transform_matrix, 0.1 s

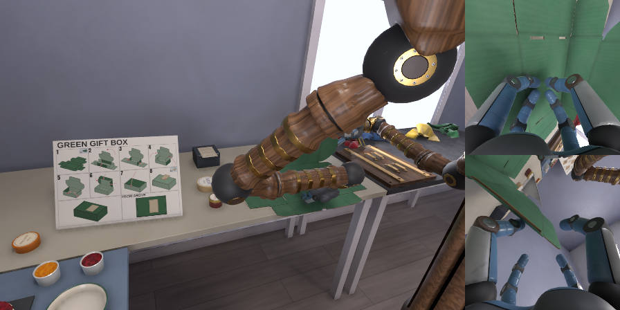R 645 -138 245, 3 100 -1, 0 1 100, 101, tips 0 -61 179, 60 0 179, 0 60 179, -60 0 179. L 509 27 29, 71 -4 -70, 52 69 50, 22, tips 0 21 179, 20 0 179, 0 -20 179, -21 0 179. Base. Camera -239 662 632, 84 -32 -44, -34 -94 4
right matrix: -1.000 0.000 0.025 0.645 0.025 0.007 1.000 -0.138 -0.001 1.000 -0.007 0.245; gripper: 0.101; thumb: 0.000 -0.061 0.179; index: 0.060 0.000 0.179; middle: 0.000 0.060 0.179; ring: -0.060 0.000 0.179
left matrix: -0.464 0.523 0.715 0.509 0.723 0.690 -0.036 0.027 -0.512 0.500 -0.699 0.029; gripper: 0.022; thumb: 0.000 0.021 0.179; index: 0.020 0.000 0.179; middle: 0.000 -0.020 0.179; ring: -0.021 0.000 0.179
base: 0.000 0.000 0.000

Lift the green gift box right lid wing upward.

right matrix: -0.999 0.002 0.043 0.694 0.043 0.059 0.997 -0.147 -0.001 0.998 -0.059 0.236
left matrix: -0.468 0.530 0.707 0.507 0.726 0.686 -0.034 0.027 -0.503 0.498 -0.707 0.017; gripper: 0.045; thumb: 0.000 0.022 0.179; index: 0.043 -0.017 0.186; middle: 0.014 -0.043 0.186; ring: -0.021 0.000 0.178
